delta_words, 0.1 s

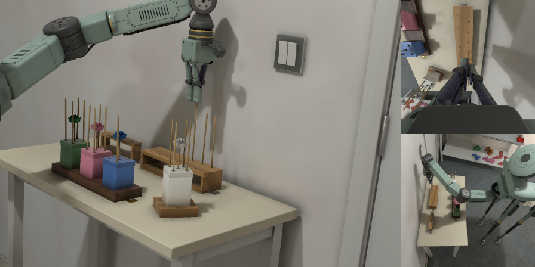R 11 287 1622, 0 100 0, 72 0 70, 2. Base. Camera 520, 2 23 97, 100 -8 0

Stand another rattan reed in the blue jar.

R left 19 up 24 near 14 tipaway 0 close 2 B500500500
